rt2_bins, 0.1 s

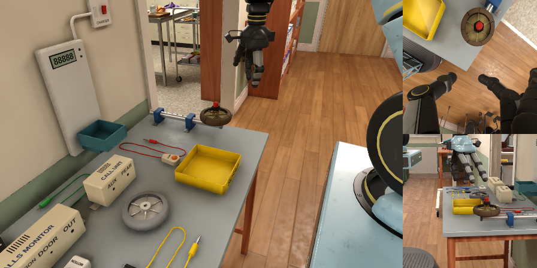R 477 -513 235, 0 1 -100, 58 -82 0, 48, tips 0 -42 176, 30 125 157, 0 29 178, -30 125 157. Camera 194 363 563, 42 -74 -53, -88 -48 -2

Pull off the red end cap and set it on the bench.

0 134 131 127 129 128 96 194 128 128 128 128 128 128 128 126 128 128 128 128
